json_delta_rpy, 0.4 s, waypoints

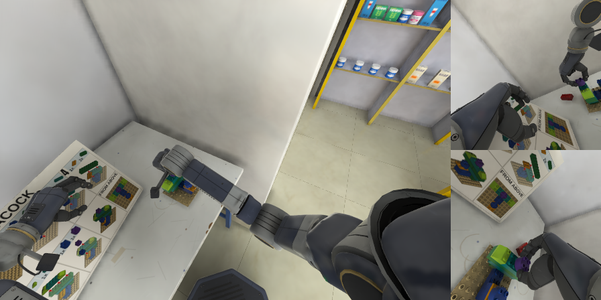R 538 74 110, 22 -20 -95, 70 71 1, 25, tips 15 25 124, 24 64 125, 6 66 125, -10 42 56, -22 42 51. L 440 309 216, 54 -21 -82, -76 29 -58, 45, tips 15 -17 124, 23 -77 125, 6 -77 125, -10 -40 66, -21 -39 60. Base. Head -15 50. Camera 107 -19 711, 61 -17 -77, -27 -96 0

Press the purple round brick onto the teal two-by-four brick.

{"right": {"position": {"x": -0.4, "y": -0.2, "z": -5.5}, "rotation": {"roll": 0.2, "pitch": -0.2, "yaw": -0.2}, "grip": 0.10, "thumb": {"thumb_x": 1.7, "thumb_y": 16.1, "thumb_z": -4.2}, "index": {"index_x": -1.5, "index_y": -9.6, "index_z": -3.0}, "middle": {"middle_x": -0.2, "middle_y": -6.4, "middle_z": -2.3}, "ring": {"ring_x": -0.1, "ring_y": 0.2, "ring_z": -0.3}, "little": {"little_x": 0.4, "little_y": 0.0, "little_z": 0.0}}, "left": {"position": {"x": 0.0, "y": 0.2, "z": -0.1}, "grip": 0.48, "thumb": {"thumb_x": -0.7, "thumb_y": -0.5, "thumb_z": 0.0}, "index": {"index_x": 0.0, "index_y": 0.2, "index_z": 0.0}, "middle": {"middle_x": 0.0, "middle_y": 0.3, "middle_z": -0.1}, "ring": {"ring_x": 0.0, "ring_y": 0.1, "ring_z": -0.1}, "little": {"little_x": 0.3, "little_y": 0.0, "little_z": 0.1}}, "head": {"pan": 0.1, "tilt": 0.0}}
